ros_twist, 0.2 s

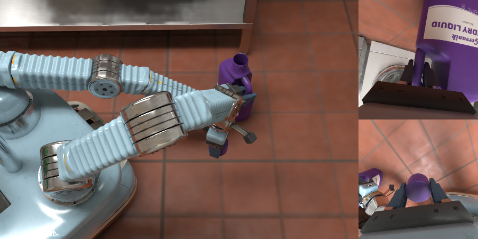R 436 -361 279, 0 0 -100, -93 -38 1, 57. L 704 -266 162, 87 -17 -46, 19 98 0, 26. Camera 5 -682 1341, 33 38 -86, 72 -70 -3

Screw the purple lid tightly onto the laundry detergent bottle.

right_twist: {linear: {x: 0.174, y: 0.130, z: 0.107}, angular: {x: -0.02, y: -0.03, z: 0.51}}
right_gripper: {position: 0.048}
left_twist: {linear: {x: 0.000, y: 0.001, z: 0.000}, angular: {x: 0.00, y: 0.00, z: 0.00}}
left_gripper: {position: 0.000}
